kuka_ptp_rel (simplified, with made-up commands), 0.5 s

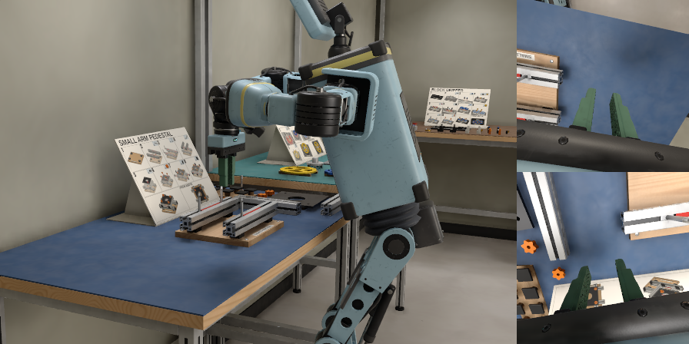R joints 115 25 -104 105 -88 77 -95, 444 -76 162, 1 0 -100, 10 99 1, 36. L joints 114 94 -92 134 92 -93 26, 302 414 212, 0 0 -100, 23 97 0, 22. Torso joints 467. Base. Camera -167 1977 525, 24 -96 -17, -97 -24 1

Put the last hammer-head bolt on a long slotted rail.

R: PTP_REL {A1 0.32, A2 18.48, A3 -3.18, A4 2.93, A5 -1.73, A6 -0.77, A7 4.41}
L: PTP_REL {A1 -0.07, A2 -0.03, A3 -0.07, A4 -0.06, A5 -0.05, A6 0.07, A7 -0.04}
